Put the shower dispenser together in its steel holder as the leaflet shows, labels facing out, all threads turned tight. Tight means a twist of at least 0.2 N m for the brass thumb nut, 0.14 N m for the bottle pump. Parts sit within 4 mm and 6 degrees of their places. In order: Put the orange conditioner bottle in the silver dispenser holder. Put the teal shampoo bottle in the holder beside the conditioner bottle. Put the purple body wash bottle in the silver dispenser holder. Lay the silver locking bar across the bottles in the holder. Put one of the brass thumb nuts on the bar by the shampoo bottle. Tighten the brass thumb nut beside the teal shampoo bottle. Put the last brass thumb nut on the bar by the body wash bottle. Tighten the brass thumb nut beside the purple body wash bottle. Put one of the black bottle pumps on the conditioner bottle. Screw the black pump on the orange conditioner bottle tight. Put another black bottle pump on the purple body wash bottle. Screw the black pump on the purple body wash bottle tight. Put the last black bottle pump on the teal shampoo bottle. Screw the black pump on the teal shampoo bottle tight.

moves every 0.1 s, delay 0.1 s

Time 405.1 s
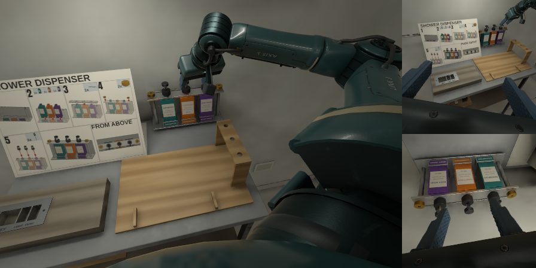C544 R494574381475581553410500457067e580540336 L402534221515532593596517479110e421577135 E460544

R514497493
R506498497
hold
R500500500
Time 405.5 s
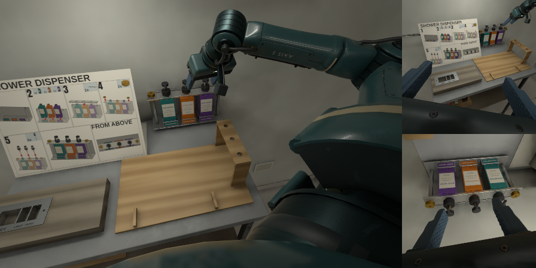C544 R499573379475581553410500457070e586539332 L402534221515532593596517479110e421577135 E460544

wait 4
R501500501
hold
hold
hold
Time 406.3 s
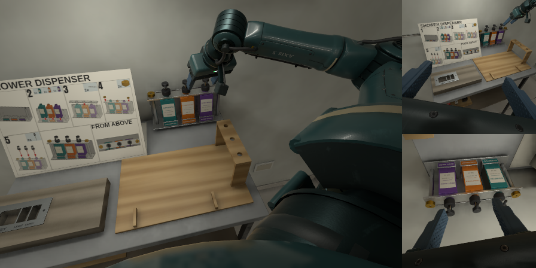C544 R500573380475581553410500457070e586539332 L402534221515532593596517479110e421577135 E460544

hold
hold
hold
hold
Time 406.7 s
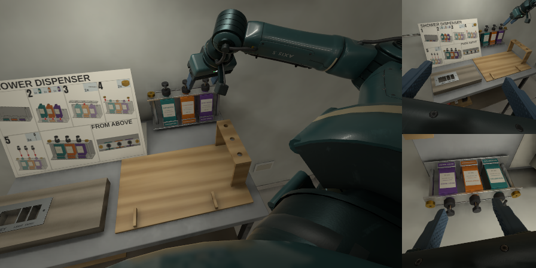C544 R500573380475581553410500457070e586539332 L402534221515532593596517479110e421577135 E460544

hold
hold
hold
hold
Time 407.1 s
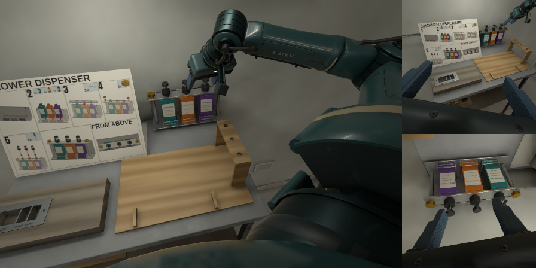C544 R500573380475581553410500457070e586539332 L402534221515532593596517479110e421577135 E460544

done
